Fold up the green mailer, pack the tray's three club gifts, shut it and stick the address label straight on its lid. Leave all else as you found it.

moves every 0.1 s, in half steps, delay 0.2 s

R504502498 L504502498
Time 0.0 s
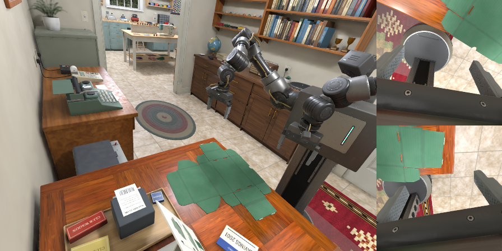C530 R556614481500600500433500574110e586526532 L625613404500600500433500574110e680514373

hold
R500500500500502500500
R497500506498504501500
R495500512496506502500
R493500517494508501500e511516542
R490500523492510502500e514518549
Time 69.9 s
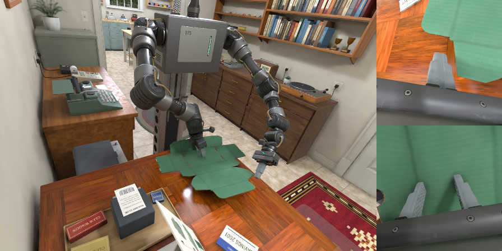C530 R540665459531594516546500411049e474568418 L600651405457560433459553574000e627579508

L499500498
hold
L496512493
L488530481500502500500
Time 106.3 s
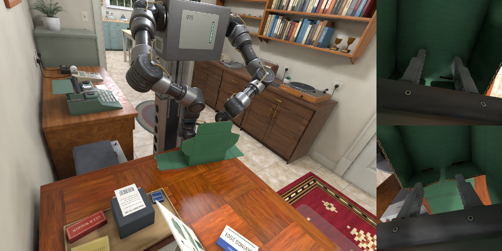C530 R516650445500600501536501407055e471551417 L555659462487599495465500594031e610562494

R502516495e505502502 L542432528496462505500
L565460533496446509492
R500514496 L574482533497438511500
L576494528498436513495
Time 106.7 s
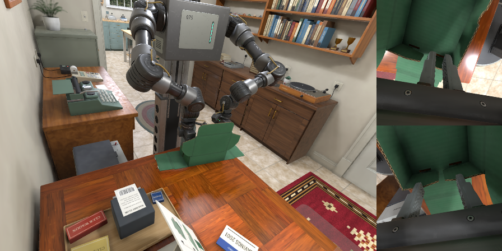C530 R516650445500600500536500407055e471551417 L563644468486598489443501582002e625556501

L570508522504436512500
L564516514507436510500
L559522509510436511500
L559524505512436510500e521504541
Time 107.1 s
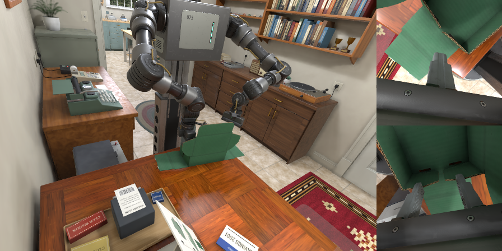C530 R516650445500600499536499407055e471551417 L577644473485597483412495547000e637558516

L557526506514436509500e518502534
L557526506514436509500
L557528506514436509500
L557532506514440506500
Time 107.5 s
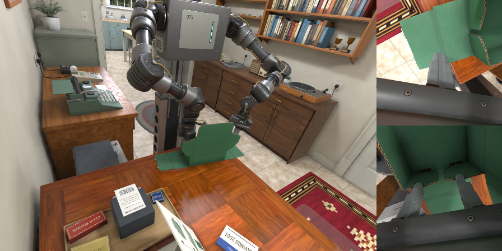C530 R516650445500600499536499407055e471550417 L588648475486598485401487507000e641558522

L560552511519456497500
L558568515524474490500
L536548508518490491500
hold
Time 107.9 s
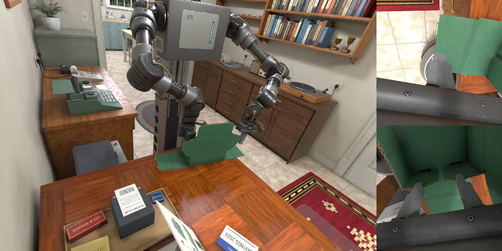C530 R516650445500600499536499407055e471551417 L601657477490599492406488468000e641561527

L502502499501500497500
hold
hold
hold
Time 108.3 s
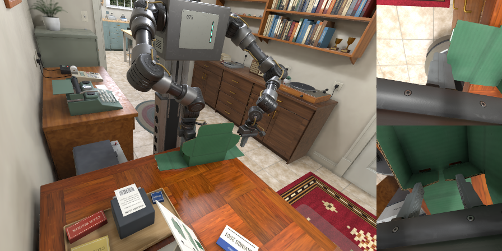C530 R516650445500600499536499407055e471551417 L604661478494600497407493465000e638563524

hold
L500502496
L499502494
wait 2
L501502497
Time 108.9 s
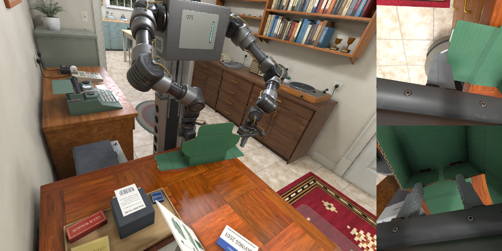C530 R516650445500600499536499407055e471551417 L603662477494600497407493465000e638563524

hold
L504512498497500511500
L506526499491500530500
L508538498483500545500e517512554
L503542496480500551500
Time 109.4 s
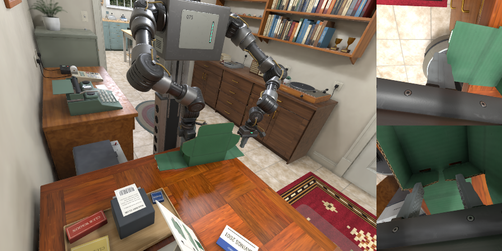C530 R516650445500600500536499407055e471551417 L604664477484599495408483465000e639564528

L494536494480500547500
L484522491485500535500
L484506491491500521500
L489492492496500509500
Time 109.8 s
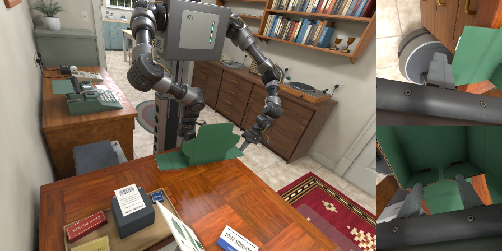C530 R516650445500600499536499407055e471551417 L603671477454587483418451470000e639569534

L498482496
L501476497
L501472497
L498470496499500503500
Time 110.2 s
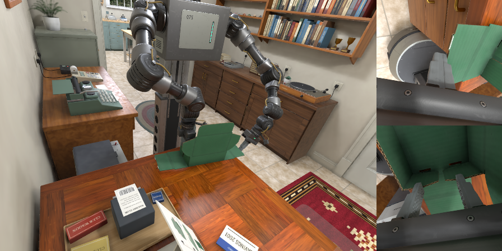C530 R516650445500600499536499407055e471551417 L601668476451585481420447471000e640568536

L495468496498500505500
L492462493498500505500
L489458492498500505500
L484454491498500505500
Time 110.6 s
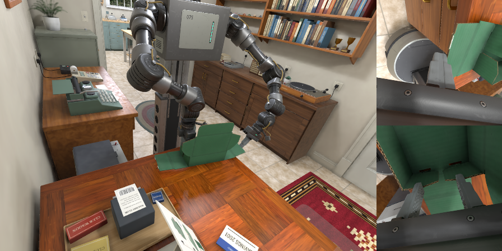C530 R517650445500600499536499407055e471551417 L600660476448583481422445471000e643565538

L477452487
L472450485e512480498
L473472487e504490495
L476508488496498500500e492510497
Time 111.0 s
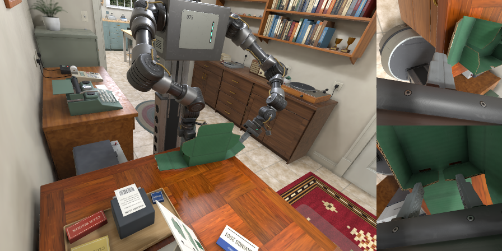C530 R516650445500600499536499407055e471551417 L597651474447582480423443471000e645563540

L477536487492496497500e484526504
L478546489489496497500e481530508
L478528489487496493515
L478498489487496489500
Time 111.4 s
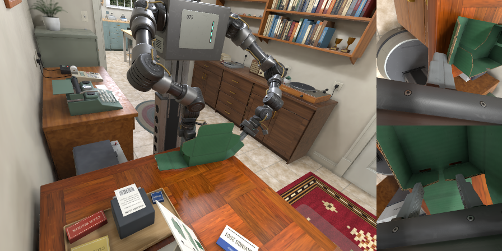C530 R517650445500600499536499407055e471551417 L591654472448582475423443473000e644565540

R500516496 L475476486486494487535
L469472485486494487500
L472476485486494487540
L474480484490496489528
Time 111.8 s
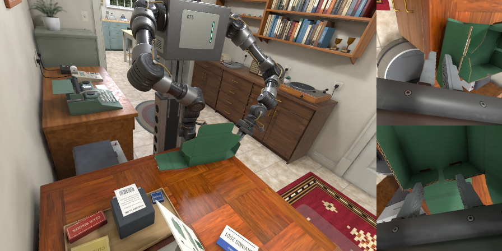C530 R517650445500600499536499407055e471550417 L587651470457583465419448475027e644566543

L474482484494498492528
L468482483495500496500
L461486482497500499506
L455490479497500504500
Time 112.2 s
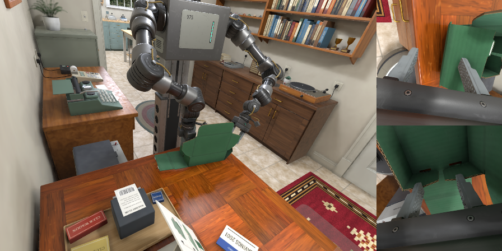C530 R517650445500600500536500407055e471550417 L582647468463583459416451476070e643567544

L449498477498502505500
L451508476497502508500
L453514480
L459512483499500503500e480516479
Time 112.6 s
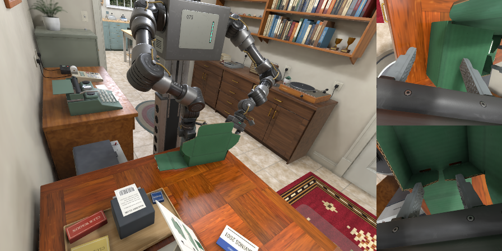C530 R517650445500600499536499407055e471550417 L572645464461582458417448477074e640570540

L467510486501500497488
L477512490505498488500
L485518492509496479482
L491522496511496474500
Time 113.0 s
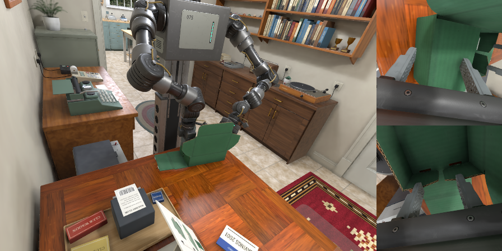C530 R517650445500600499536499407055e471551417 L564648461461581457418448477072e635574536

L496524497512496471496
L499524498511496469500
L504522495506496469494
L508520489500494470500
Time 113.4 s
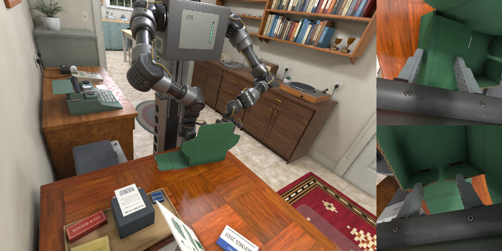C530 R517650445500600500536499407055e471551417 L562652461478590462410466471053e629576527

L511520483496494475493e473504474
L516520478492496477500
L516524474491496478500
L513532473492496480500
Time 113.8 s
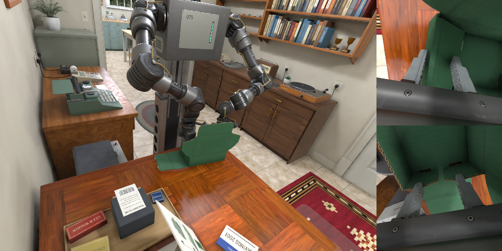C530 R517650445500600499536499407055e471550417 L564656459500592460406486468040e621577519

L511536474494496480500
L510530477495496482500
R498508496 L509520484495496487492
R498492496 L510510493
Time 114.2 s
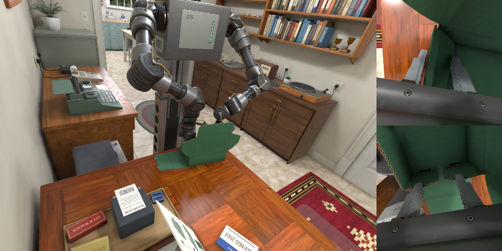C530 R517650445500600500536499407055e471550417 L566662454514588456406498466040e615579515

R494474494502510499496 L511504499501500497480
R487458493503524496500 L512500505
R475462491502540495489 L513498507500500500490
R466484486503554492500 L510498506500500500490
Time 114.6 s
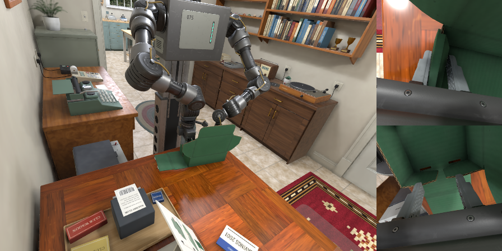C530 R515645444501600500528500404051e468548415 L569663453517588455406500465025e615579515

R462504484504562491491 L508500503501500497490
R459512483506566490500e421508501 L504500500501500497491
R460512485506564490492 L502500499501500497493
R462510484506564490500 L500498500501500497493
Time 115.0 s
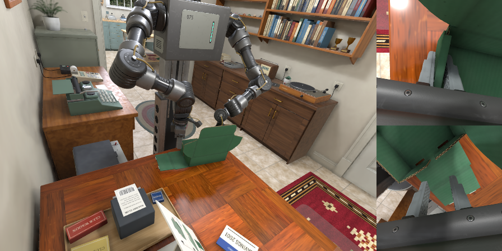C530 R509644441507600501491501400034e457548414 L570663454516588455406499465014e617578516

R463508486509564491491 L498498501502500499495
R460508485511564490500 L498500501500500500495
R460510485512562489492
R460510485513562491500
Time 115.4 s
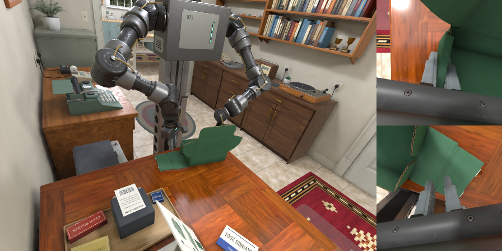C530 R499646437515599501442510419017e436550417 L570662454517588455406500465009e617578516

R460508485513564491492e430498521
R462508484513564491500e432494522
R471508488511548492500
R484504495507522496500
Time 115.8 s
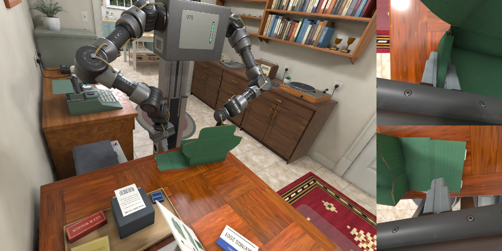C530 R491648434523597502413521456000e421550422 L570662454517588455406500465009e617578516

R496500497502506499500
R502500499
hold
hold
